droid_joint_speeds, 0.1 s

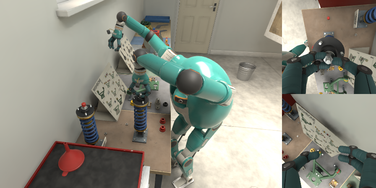R joints 144 124 -87 101 106 -102 91, 380 -516 408, 37 7 -93, 17 -98 0, 42, tips 0 -30 129, 12 29 130, -12 29 130. L joints 140 44 -85 100 -59 86 44, 399 -17 322, -1 0 -100, 76 -65 -1, 6, tips 0 14 129, 12 -13 131, -12 -4 127. Torso joints 417. Base. Camera 741 686 895, -36 -73 -58, -90 44 0

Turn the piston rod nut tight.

[0.00, 0.00, 0.00, 0.00, 0.00, 0.00, 0.00, 0.66, 0.000, 0.000, 0.000, 0.000, 0.000, 0.000, 0.000, 0.000, 0.000, -0.13, -0.02, 0.18, 0.01, -0.09, 0.13, -2.10, 1.00, 0.000, 0.021, 0.001, 0.000, -0.010, 0.000, 0.000, -0.011, 0.013, 0.000, 0.000, 0.000, 0.00]
